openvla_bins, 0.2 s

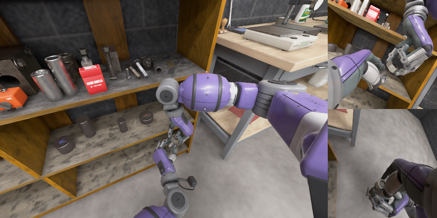R 49 120 551, -32 72 61, 91 41 -1, 16, tips 15 23 124, 15 66 126, 6 44 67, -10 41 60. L 30 152 577, 37 -34 87, 81 58 -12, 12, tips 15 -33 124, 23 -59 125, 6 -60 125, -10 -43 56. Head -36 42. Camera 1084, 0 -74 -67

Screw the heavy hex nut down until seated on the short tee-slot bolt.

127 128 128 104 183 173 4 128 128 128 128 128 128 128 128 127 128 128 127 128 128 128 128 128 128 0 128 128 128 128 128 128 128 128 128 128 128 128 128 128
